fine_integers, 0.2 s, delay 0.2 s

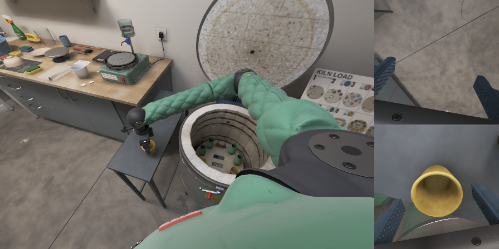R 595 -63 597, 0 0 -100, 97 -26 0, 94. L 592 693 1052, 0 0 -100, 0 100 0, 110. Base. Head -30 50. Camera 128 -33 1267, 55 -32 -77, -50 -87 1
59495,-6259,59693,24949,19078,-60,9390,59222,69335,105197,15,-31391,13,11000,0,0,0,-5239,8729

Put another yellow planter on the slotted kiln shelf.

59522,-6306,57274,24948,19059,-9,9390,59194,69287,105237,13,-31394,-3,11000,-4,-6,-5,-5231,8727
